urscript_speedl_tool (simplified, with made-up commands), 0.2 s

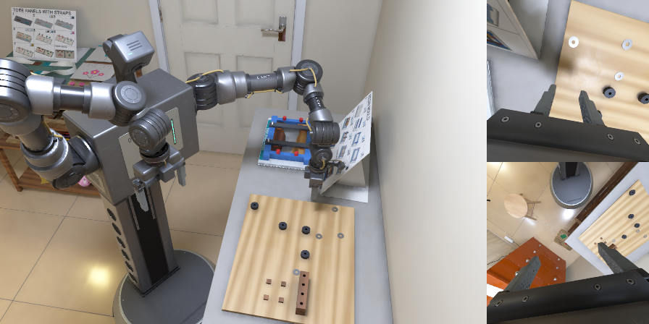R -214 787 747, 0 100 0, 70 0 71, 110. L 256 1173 1115, 0 100 1, -19 1 -98, 44. Base. Camera 1282, -1 67 74, 100 1 0

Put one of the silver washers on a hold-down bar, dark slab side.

right: speedl(in_tool([0.000, 0.000, 0.000, 0.00, 0.00, 0.00]), a=5)
right: rq_move(0)
left: speedl(in_tool([0.073, 0.279, 0.010, -0.01, 0.01, 0.02]), a=5)
left: rq_move(152)
set_base([0.000, 0.000, 0.00])
